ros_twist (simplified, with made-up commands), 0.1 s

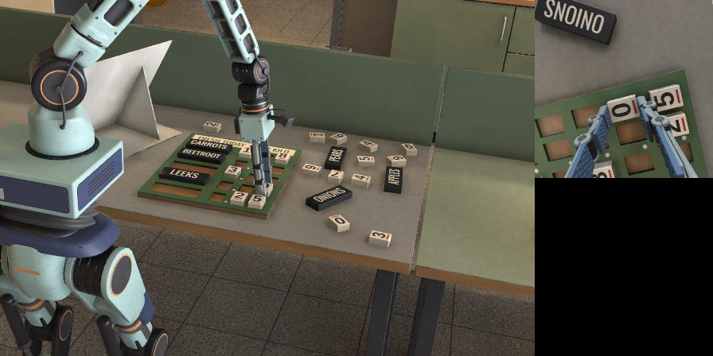R 310 -367 43, 0 -16 -99, -100 -2 0, 43. Base. Camera -1235 -748 850, 87 21 -45, 26 -96 6

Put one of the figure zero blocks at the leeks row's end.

twist: {linear: {x: -0.002, y: 0.005, z: -0.008}, angular: {x: -0.04, y: -0.03, z: 0.00}}
gripper: {position: 0.034}
cmd_vel: {linear: {x: 0.000, y: 0.000}, angular: {z: 0.00}}
